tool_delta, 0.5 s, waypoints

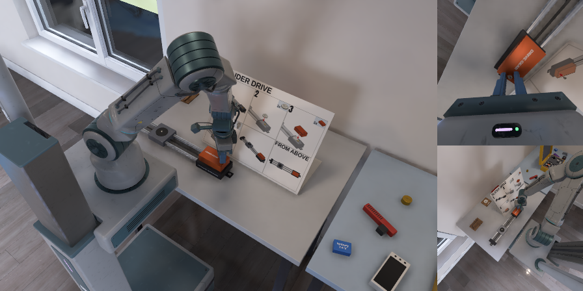R 17 886 795, 0 100 1, -14 -1 99, 17. Base. Camera 960, 0 72 69, 100 0 0

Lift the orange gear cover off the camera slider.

R508508485500500526529 B500500500
